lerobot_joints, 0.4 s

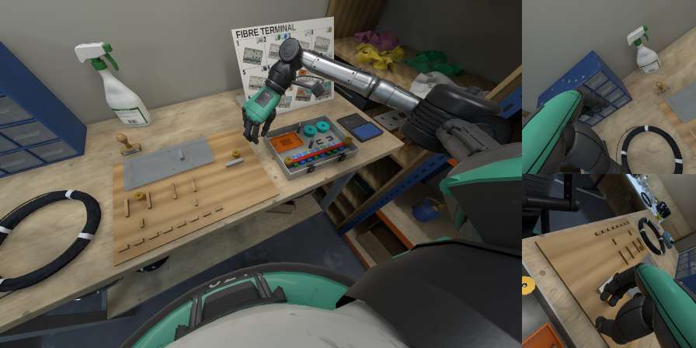R joints 73 46 -70 84 112 -83 -86, 481 -145 991, 11 6 -99, -48 88 1, 22, tips 15 28 125, 24 65 125, 6 65 126, -10 40 66, -22 39 59. L joints 93 86 -41 117 89 -105 37, 361 378 1302, 0 -1 -100, -99 -16 0, 96, tips 15 12 123, 21 -106 124, 4 -106 125, -13 -107 122, -28 -104 102. Torso joints 319. Base. Head -18 52. Camera 95 -23 1364, 54 -19 -82, -30 -95 2
{"right_j1.pos": 73.1, "right_j2.pos": 45.7, "right_j3.pos": -70.3, "right_j4.pos": 84.2, "right_j5.pos": 112.1, "right_j6.pos": -82.8, "right_j7.pos": -86.3, "right_grip.pos": 23, "right_thumb_x.pos": 15.1, "right_thumb_y.pos": 28.1, "right_thumb_z.pos": 124.6, "right_index_x.pos": 23.9, "right_index_y.pos": 65.0, "right_index_z.pos": 125.4, "right_middle_x.pos": 6.0, "right_middle_y.pos": 65.1, "right_middle_z.pos": 125.6, "right_ring_x.pos": -9.5, "right_ring_y.pos": 40.5, "right_ring_z.pos": 65.6, "right_little_x.pos": -21.6, "right_little_y.pos": 39.1, "right_little_z.pos": 59.4, "left_j1.pos": 93.4, "left_j2.pos": 86.0, "left_j3.pos": -40.6, "left_j4.pos": 116.6, "left_j5.pos": 88.9, "left_j6.pos": -105.3, "left_j7.pos": 36.6, "left_grip.pos": 100, "left_thumb_x.pos": 15.1, "left_thumb_y.pos": 12.0, "left_thumb_z.pos": 123.1, "left_index_x.pos": 21.1, "left_index_y.pos": -105.7, "left_index_z.pos": 124.2, "left_middle_x.pos": 4.0, "left_middle_y.pos": -106.2, "left_middle_z.pos": 125.3, "left_ring_x.pos": -12.5, "left_ring_y.pos": -106.9, "left_ring_z.pos": 121.5, "left_little_x.pos": -28.1, "left_little_y.pos": -104.4, "left_little_z.pos": 102.2, "t1.pos": 318.5, "forward.pos": 0.0, "left.pos": 0.0, "turn_left.pos": 0.0, "pan.pos": -17.6, "tilt.pos": 51.9}

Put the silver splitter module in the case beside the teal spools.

{"right_j1.pos": 74.9, "right_j2.pos": 37.4, "right_j3.pos": -71.3, "right_j4.pos": 77.1, "right_j5.pos": 112.6, "right_j6.pos": -92.6, "right_j7.pos": -99.9, "right_grip.pos": 23, "right_thumb_x.pos": 15.4, "right_thumb_y.pos": 28.2, "right_thumb_z.pos": 124.4, "right_index_x.pos": 24.1, "right_index_y.pos": 64.9, "right_index_z.pos": 125.7, "right_middle_x.pos": 6.0, "right_middle_y.pos": 65.1, "right_middle_z.pos": 125.6, "right_ring_x.pos": -9.5, "right_ring_y.pos": 40.5, "right_ring_z.pos": 65.7, "right_little_x.pos": -21.0, "right_little_y.pos": 39.5, "right_little_z.pos": 59.2, "left_j1.pos": 93.4, "left_j2.pos": 86.0, "left_j3.pos": -40.6, "left_j4.pos": 116.7, "left_j5.pos": 88.9, "left_j6.pos": -105.3, "left_j7.pos": 36.6, "left_grip.pos": 100, "left_thumb_x.pos": 15.1, "left_thumb_y.pos": 12.0, "left_thumb_z.pos": 123.1, "left_index_x.pos": 21.1, "left_index_y.pos": -105.7, "left_index_z.pos": 124.2, "left_middle_x.pos": 4.0, "left_middle_y.pos": -106.2, "left_middle_z.pos": 125.3, "left_ring_x.pos": -12.5, "left_ring_y.pos": -106.9, "left_ring_z.pos": 121.5, "left_little_x.pos": -28.1, "left_little_y.pos": -104.4, "left_little_z.pos": 102.2, "t1.pos": 318.5, "forward.pos": 0.0, "left.pos": -0.1, "turn_left.pos": 0.0, "pan.pos": -17.6, "tilt.pos": 51.9}
